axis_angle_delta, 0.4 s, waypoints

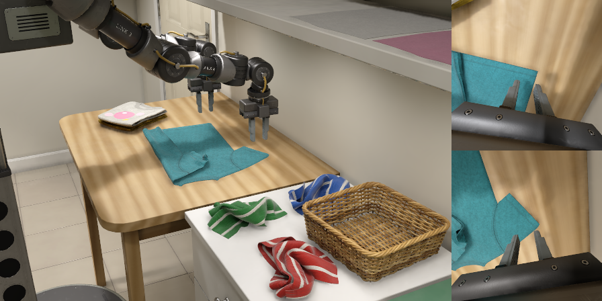R 653 -213 72, 0 0 -100, 98 -21 0, 30. L 644 114 71, 0 0 -100, 98 -21 0, 30. Camera -199 -1454 691, 46 79 -40, 86 -52 -2

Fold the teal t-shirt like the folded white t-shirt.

right position: 0.1 0.0 -4.5
left position: 0.1 -0.1 -4.5
